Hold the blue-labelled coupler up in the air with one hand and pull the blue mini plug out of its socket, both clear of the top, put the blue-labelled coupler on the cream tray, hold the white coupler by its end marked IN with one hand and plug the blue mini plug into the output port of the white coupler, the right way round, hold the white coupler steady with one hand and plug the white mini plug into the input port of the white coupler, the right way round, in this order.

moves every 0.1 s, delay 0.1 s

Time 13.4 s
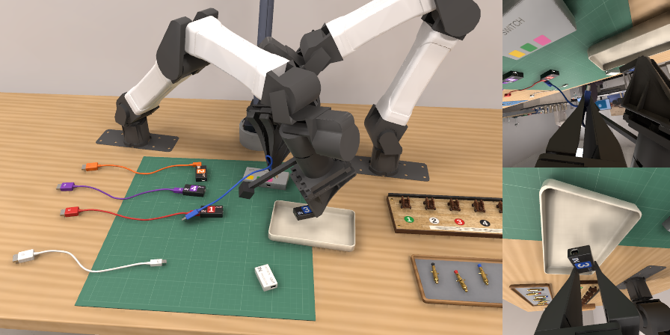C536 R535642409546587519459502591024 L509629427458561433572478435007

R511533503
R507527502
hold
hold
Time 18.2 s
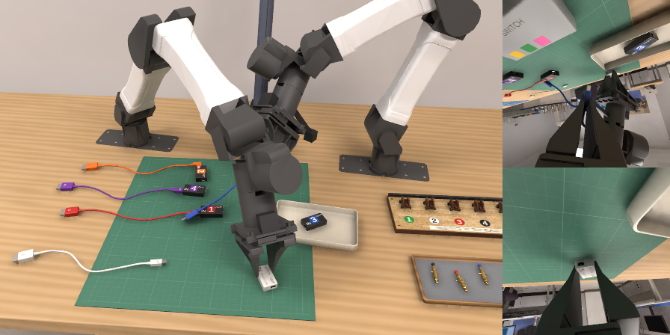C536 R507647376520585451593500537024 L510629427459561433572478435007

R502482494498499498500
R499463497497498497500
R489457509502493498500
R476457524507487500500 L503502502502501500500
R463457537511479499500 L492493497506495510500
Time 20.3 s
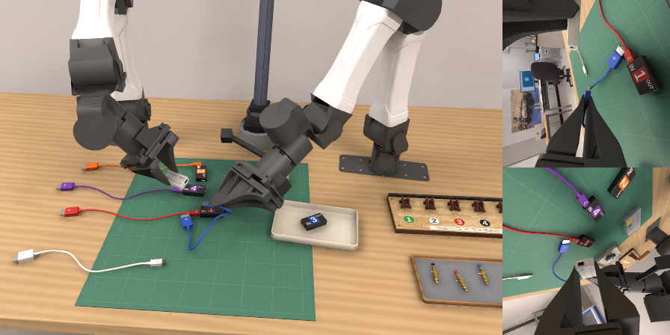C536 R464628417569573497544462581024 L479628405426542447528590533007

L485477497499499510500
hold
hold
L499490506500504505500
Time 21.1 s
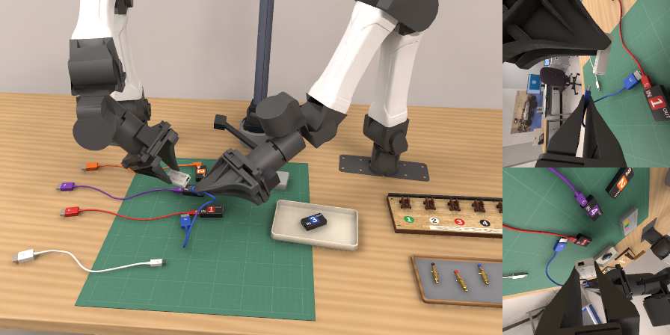C536 R465627417570571497542462582024 L476622408419534452519593532007

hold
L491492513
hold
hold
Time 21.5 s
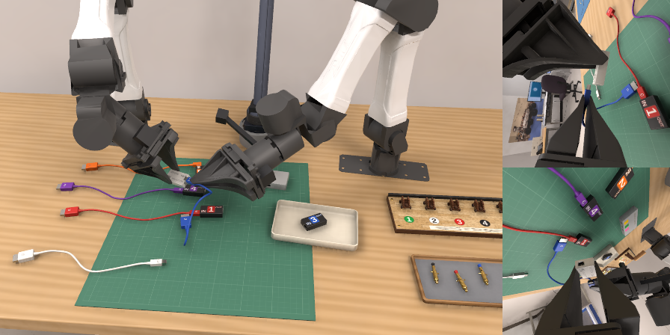C536 R465627417570571497542462582024 L474620411416531456518593531007

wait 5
L505502502501503500500
L511506501502505498500
L506504503502506500500
L498502506502507501500
L495500508
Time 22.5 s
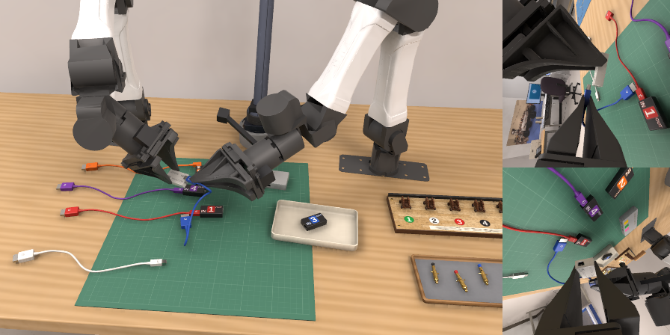C536 R465627417570571497542462582024 L475621411415531458518593532007

L494500509501506502500
hold
hold
hold
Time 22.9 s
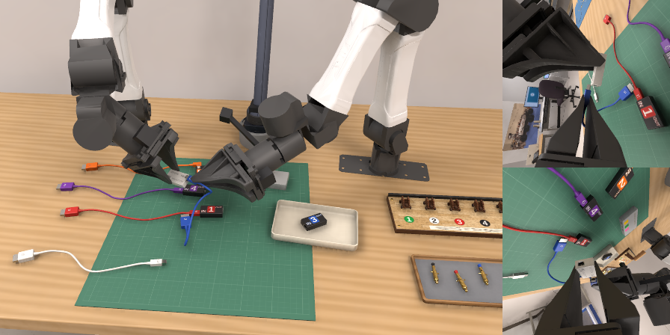C536 R465627417570571497542462582024 L474621412413531461519593533007

hold
hold
L496498501500501501500
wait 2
L504503501499498498500
L509507501499496496500
L506508500499494495500
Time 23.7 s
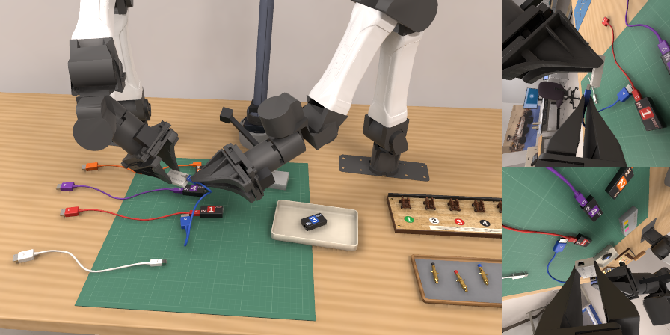C536 R465627417570571497542462582024 L474621413413531461519593532007

L503509501500494495500
L501508501
L500507501501496496500
hold
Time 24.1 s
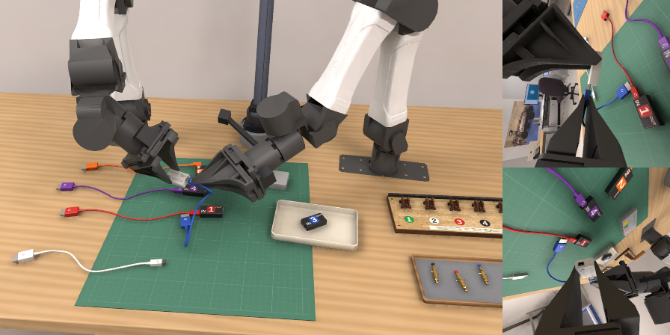C536 R465628417570571498542461582024 L474622413416533458520592533007

hold
hold
hold
hold
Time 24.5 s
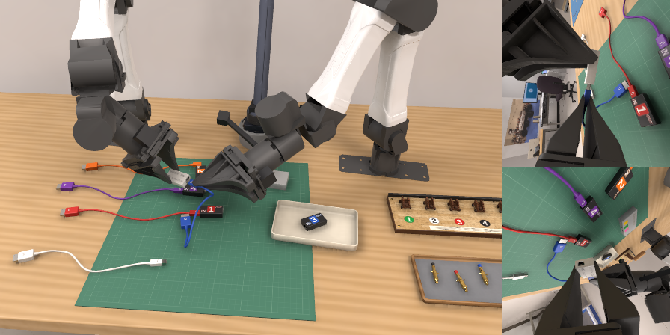C536 R465628417570571498542461582024 L475623413417535457521592533007

hold
L504500504
L507500506501499499500
L508501506
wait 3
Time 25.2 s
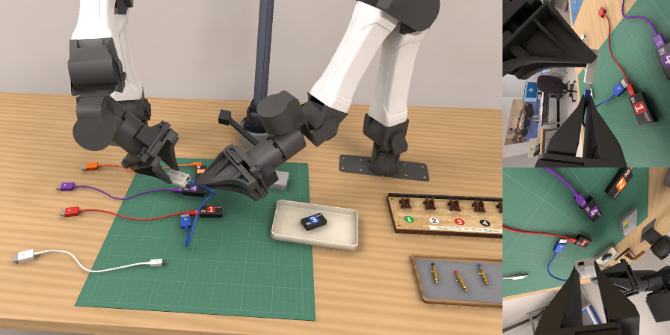C536 R464628417570571498542461582024 L476623413417535456521592533007

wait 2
R501498502499499499500 L502500503502499500500
R500499500498498499500 L501499502503499501500
L501498502
R500500499 L501498501503499501500
L501498501503499501500
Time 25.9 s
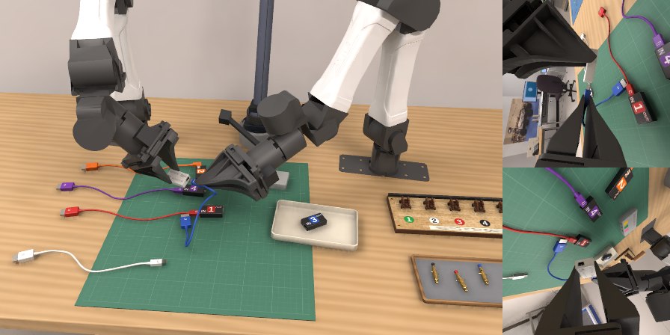C536 R464628417570571498542462582024 L476623413417535456521592534007

hold
R500499500499499499500
hold
hold
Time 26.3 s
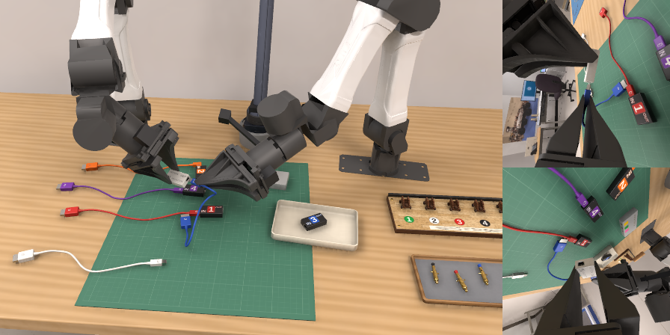C536 R464628417570572498541463583024 L476623413417535456520591536007

R502497502502502498500 L501498504503501501500
R504496503505505497500 L500498506504502502500
R505495503506506497500 L500498507505502502500
R505495503506506496500
L500498506
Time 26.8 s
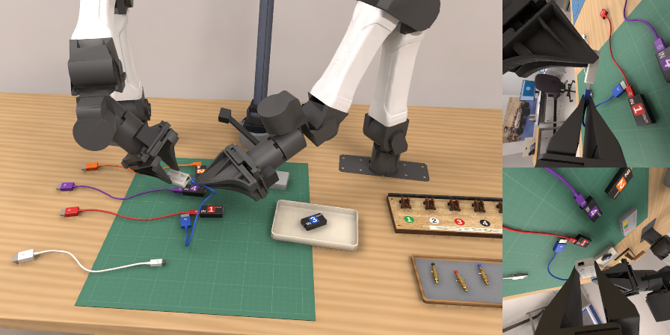C536 R465627418570571498543460581024 L475623414416535458519591537007

R504496502
hold
hold
R503497501501501497500
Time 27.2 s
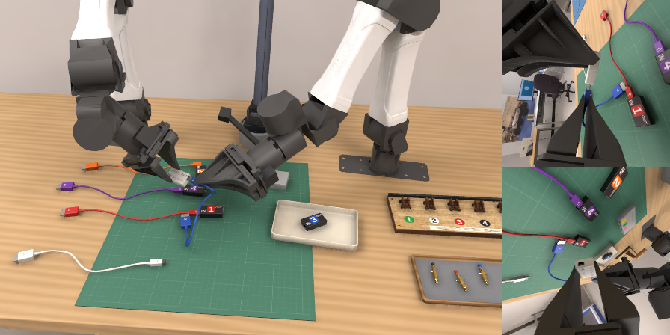C536 R465627418570571498545458579024 L475622414416535458518591538007

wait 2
R507494496498500495500 L498496511502505502500
R511490491495499492500 L495493517502508503500
R516486486492498489500 L492490524502511504500
R521481480489497487500 L489487531503515506500
R525476475486496484500 L487483539503519507500
R528472471483496482500 L485481544503521508500
R529471470482496482500 L485481545503522508500
L485481545
R528472470
R527472470482495482500
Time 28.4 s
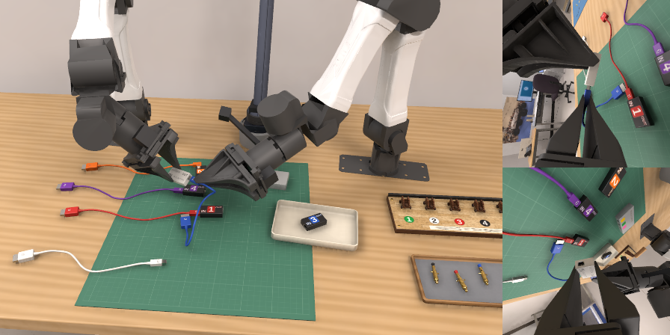C536 R466627418571570498544457579024 L475622415415534459518590539007

hold
L486481544
R528472469 L486480544502522507500
R531473464481493484500 L484476546500524507500
R536472459480491485500 L482471550499527507500
R542466454477491483500 L479467560498531508500
R549458449474490479500 L475463571498535509500
R555450446469487474500 L472461578498541512500
R560441444465485468500 L471459584500545515500
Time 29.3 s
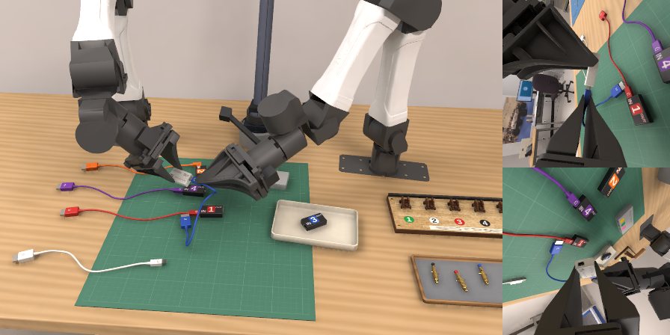C536 R467627417571571500543457579024 L475622415416536460520591537007

R559434444461485464500 L472462591503546517500
R558429444458485461500 L473465597506546517500
R559430445458487463500 L474465599507545516500
R556436447460488467500 L476465594506542515500
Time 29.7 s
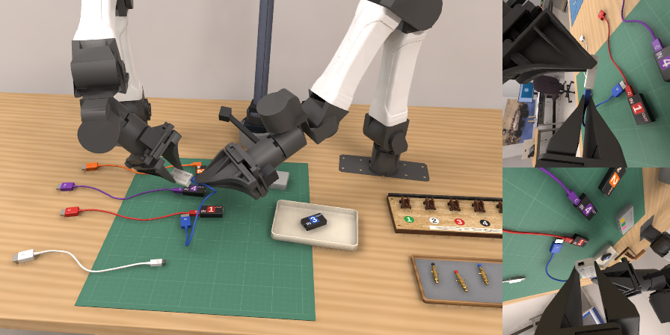C536 R467626417571571500543458580024 L475622415415535460521591536007

R542458458472492478500 L480471567504531511500
R523482473485495490500 L486478535501518507500
R507497488496497499500 L494488511500507503500
R493507503504499506500 L501495493499498499500
R486511511508500510500 L505499484499493498500
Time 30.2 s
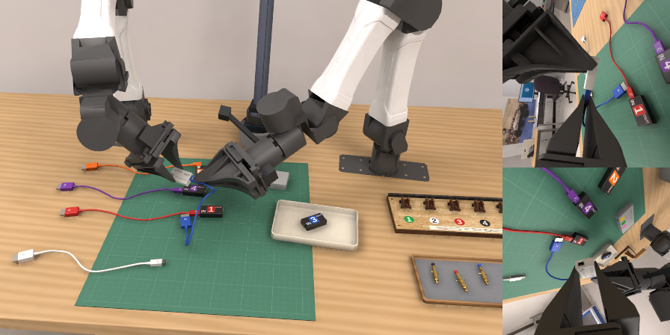C536 R467626417570571500543458580024 L475621415416535460520591537007

R483512515510500512500 L507500480498492497500
R489508507505500508500 L502495489498496499500
R497503499501499504500 L496491499499501501500
R500502496499499502500 L494489505499503502500
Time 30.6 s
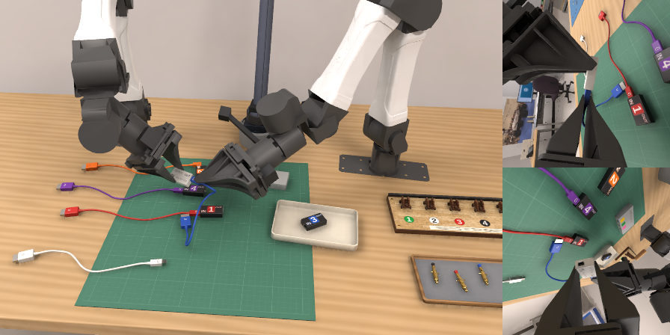C536 R466627418569573501544457579024 L476622413417536458521590537007

hold
hold
L495489502499502502529
hold
hold
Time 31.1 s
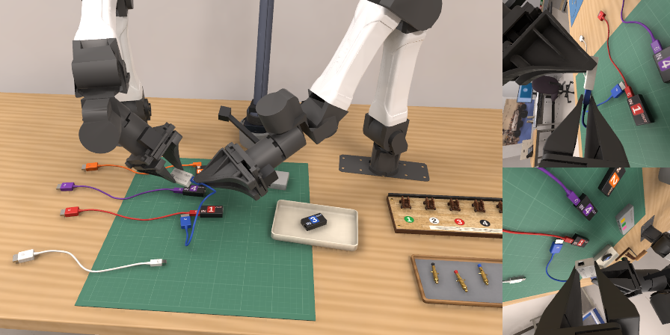C536 R467627417569573501544457579024 L475622414417537459521590537033

L496490502499502502500
L495491502
L492497505500501500500
L488503507501499499500
L484504510502499498500
L481504510
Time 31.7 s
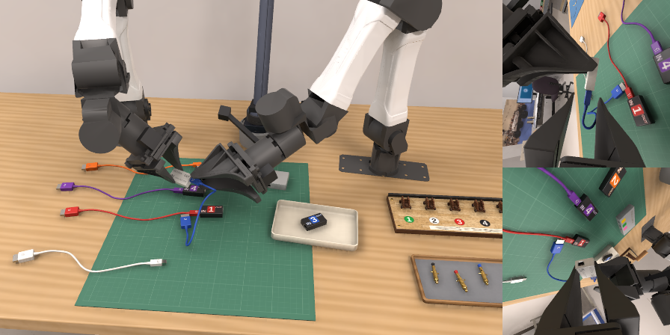C536 R467627417569573501544457579024 L474622415416536460521590537036

L484505506
hold
hold
hold
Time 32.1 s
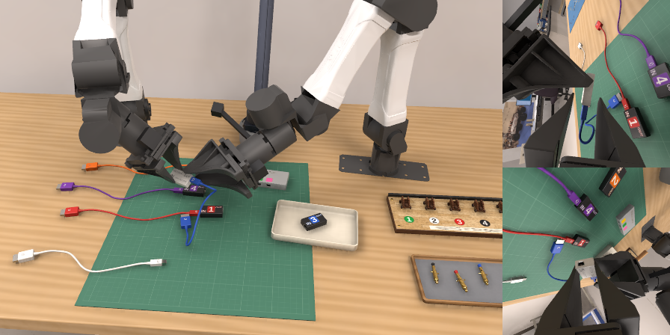C536 R467627417569573501544457579024 L471622418416537460522590538036

hold
L497502498501498499464
hold
hold
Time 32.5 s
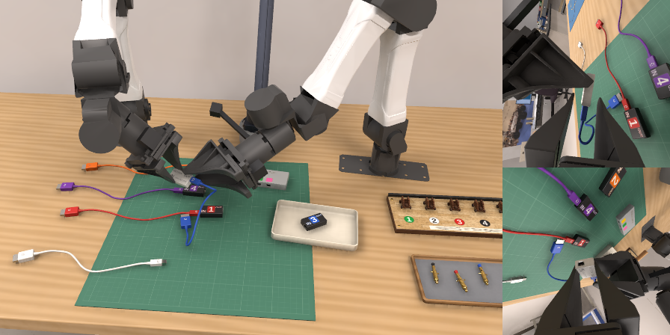C536 R467627417569573501544457579024 L471623418417537459522590538014

L496502499
hold
hold
R500501497500499501516
hold
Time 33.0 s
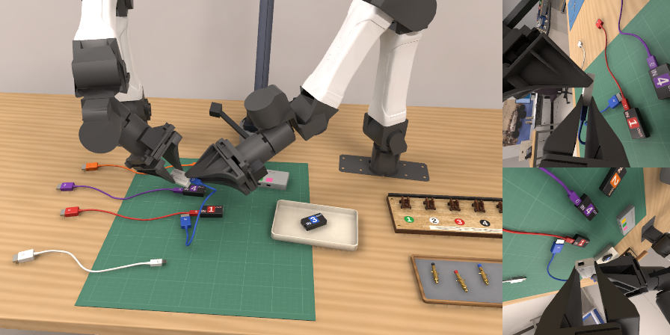C536 R467627417568573501544458579035 L471623418417538459522590539011

hold
hold
R496493497499500500500
R488480496497501498500
R478478489505510499500
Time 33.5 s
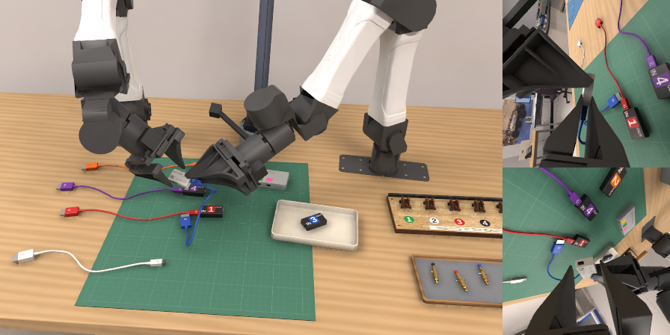C536 R466627417568573501544457579040 L471623418417538459522590539011

R467486478519525503497
R463499464532541505500
R469515453543553505500
R476528451551562505500
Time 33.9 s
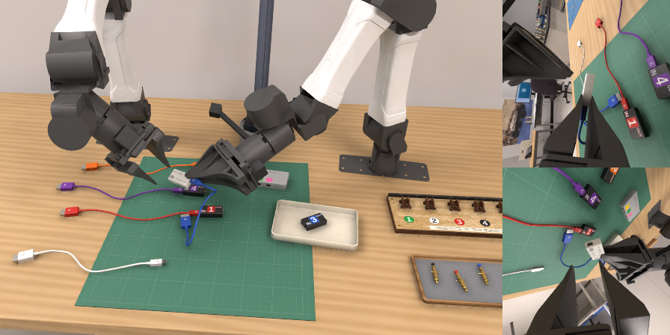C536 R458623409567574495560449561037 L471623418417538459522590539011

R483530453555568505500
R488526454555571505500
R492522455555573505500
R494520457555575506500
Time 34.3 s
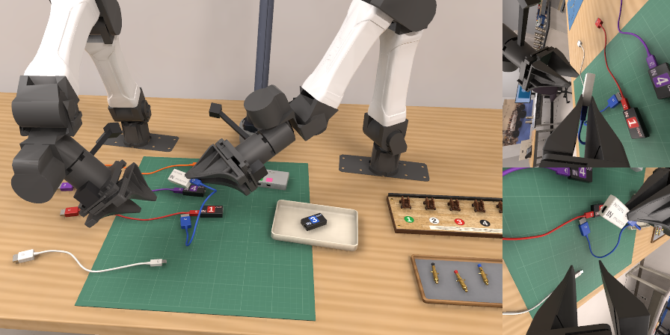C536 R454631398562578496578438496037 L471623418417538459522590539011

R495520462558576508500
R494521464558575509500
R493521463556573510500
R492520463551567510500
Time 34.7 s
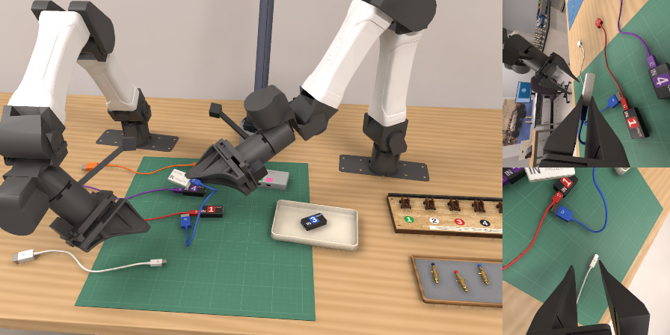C536 R453636389556583498558459430037 L471623418417538459522590539011

R491518467544558510500
R491516473534546509500
R492512482524532507500
hold
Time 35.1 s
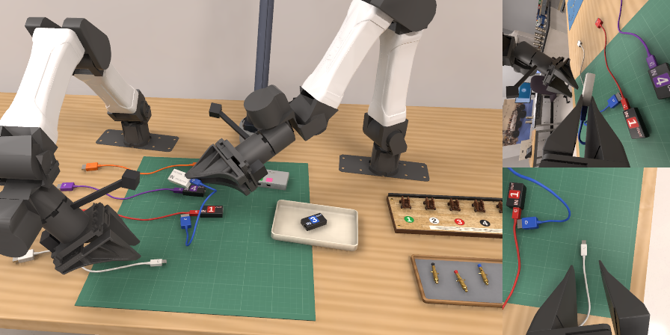C536 R452639381550586503523489403037 L471623418417538459522590539011

hold
hold
R507505501501504499500
R517505505498502497500
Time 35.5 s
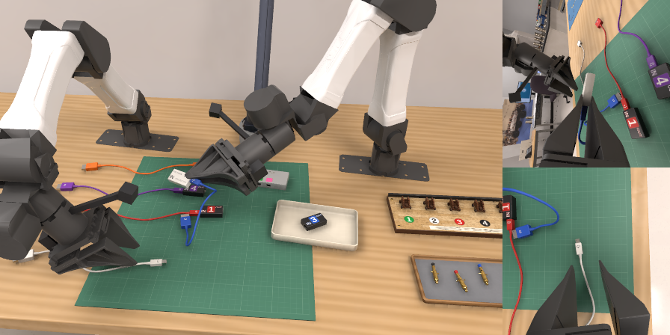C536 R452640380549587504514496401037 L471623418417538459522590539011

R524511508497503496500
R527516512498504496500
R527517508499504496500
R522518502499504497500
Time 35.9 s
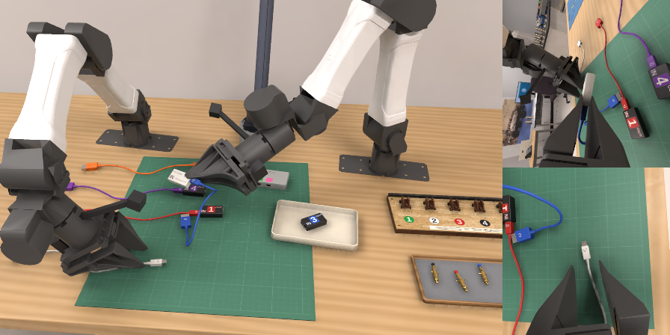C536 R457646385550586506513500401037 L471623418417538459522590539011

R516516496
R511514495
hold
hold
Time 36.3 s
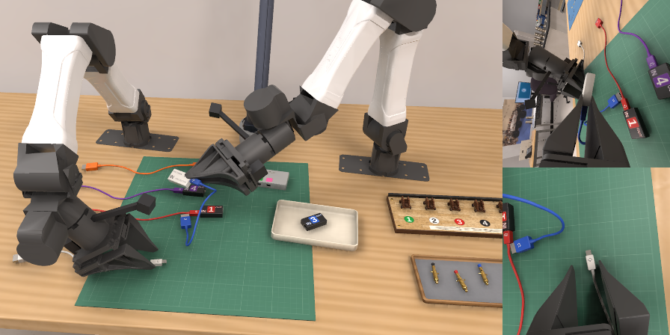C536 R459648386552585505510500400037 L471623418417538459522590539011

hold
R509494497499500500500
R507476498
R497467496497499502500
R486462493496498504500
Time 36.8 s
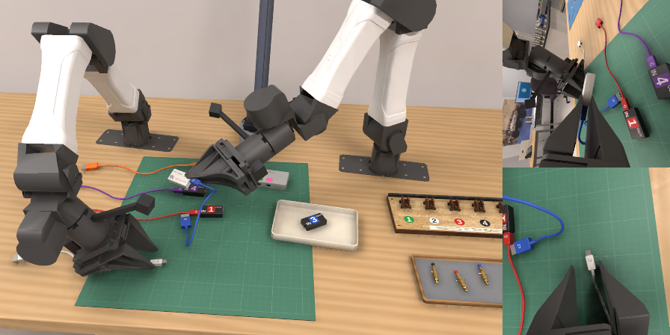C536 R459648386552585505509500400037 L471623418417538459522590539011

R478467491496497505500
R473479491496496505500
R476490496
hold
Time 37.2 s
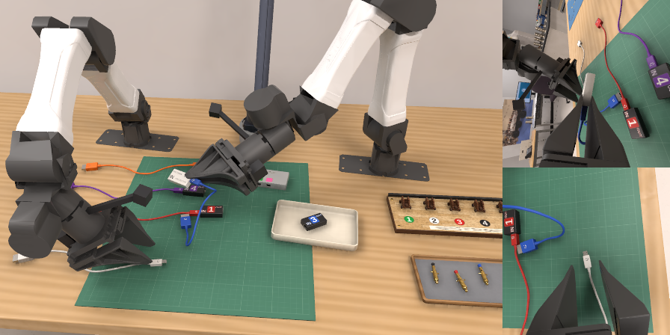C536 R456640383551586503510497401037 L471623418417538459522590539011

hold
hold
R510515506501496499500
R523527509500495497500
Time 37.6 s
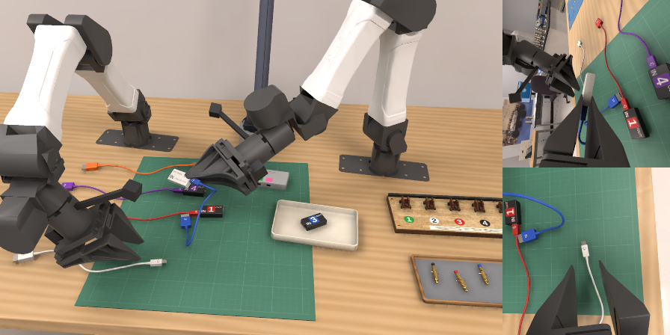C536 R453640384550587504512498401037 L471623418417538459522590539011

R528534510501496497500
R529538511502498497500
R526533507
R518525500501501497500
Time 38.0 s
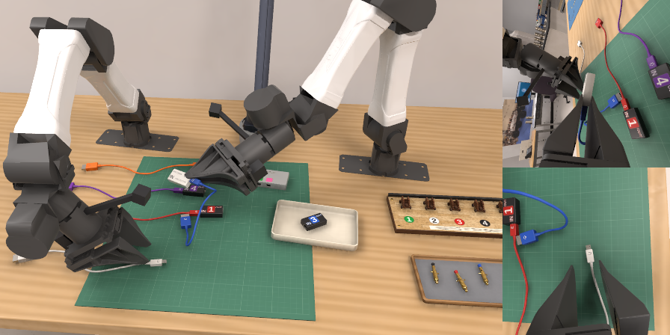C536 R459646387550586507516499401037 L471623418417538459522590539011

R511518497
hold
hold
hold
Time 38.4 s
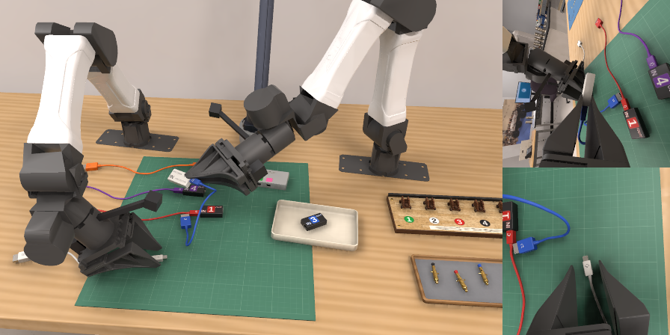C536 R460648387551586507515498401037 L471623418417538459522590539011

R498512498500497501500
R491510498499494503500
R489510498499494504500
R489510497499494504463
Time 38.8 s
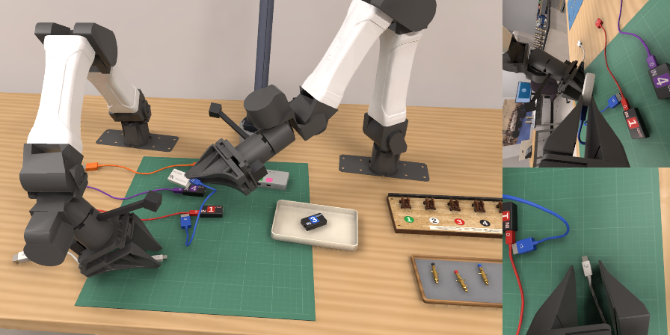C536 R460648386551586507517498401037 L471623418417538459522590539011

hold
hold
hold
R494507498
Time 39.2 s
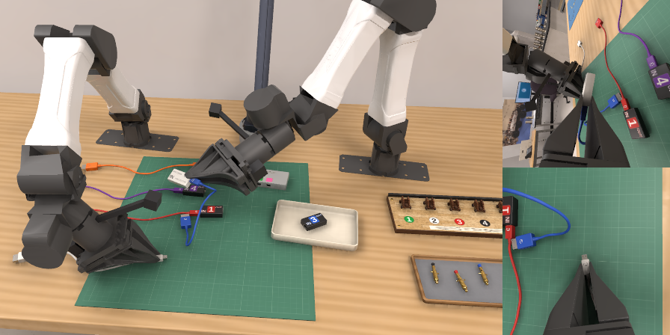C536 R459648386550586507520497402010 L471623418417538459522590539011

R494493497499499503500
R492477497498501503500 L496500497500499500500
R488466507503506499500 L493498488495494501500
R483458519510513494500 L489497475489488502500
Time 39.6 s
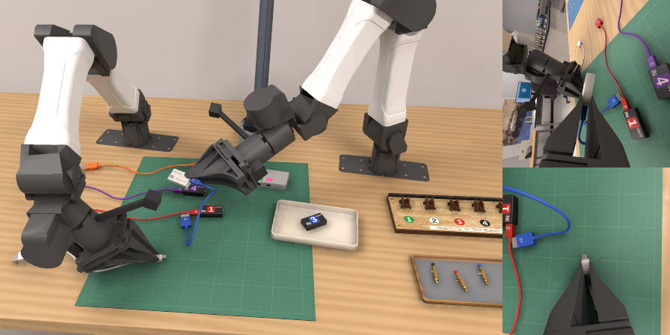C536 R459647386549587508520498402010 L471623417417538458522590539011

R471454530515521491500 L484497459483480503500
R463455538519528487500 L480494445478473504500
R463461544522532485500 L479490441477471505500
R470469542522532484500 L482486444478472506500
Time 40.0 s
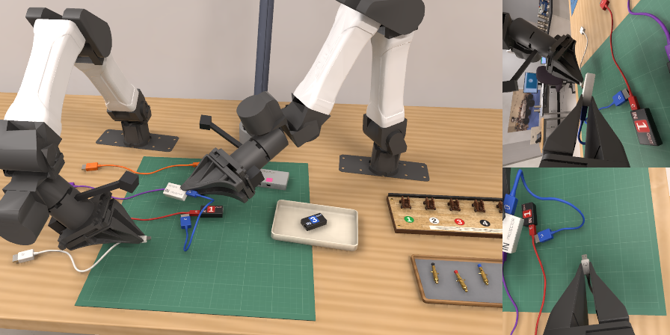C536 R449637393556583507502507400010 L467627408426535443519593532011

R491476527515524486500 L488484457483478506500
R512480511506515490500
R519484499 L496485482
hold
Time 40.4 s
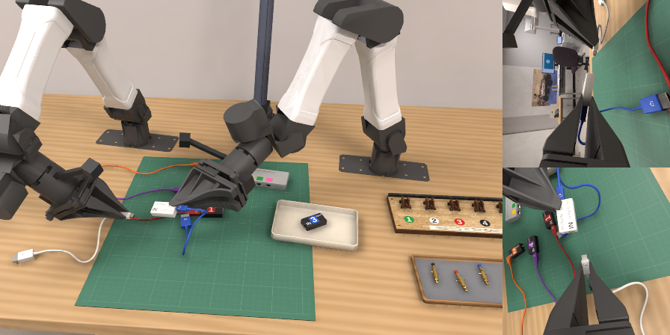C536 R446633400564577507485521403010 L466626399436526428512596523011

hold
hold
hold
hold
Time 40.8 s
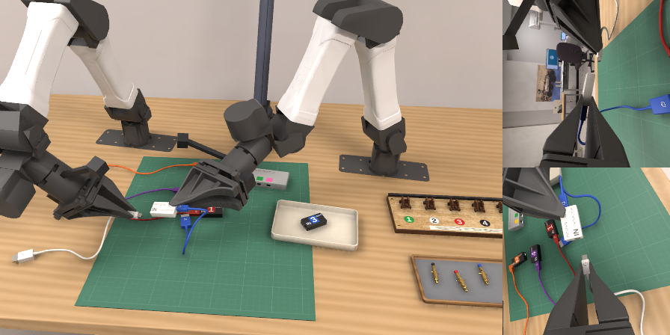C536 R449633399565576505484520403010 L466625398437524426511597522011

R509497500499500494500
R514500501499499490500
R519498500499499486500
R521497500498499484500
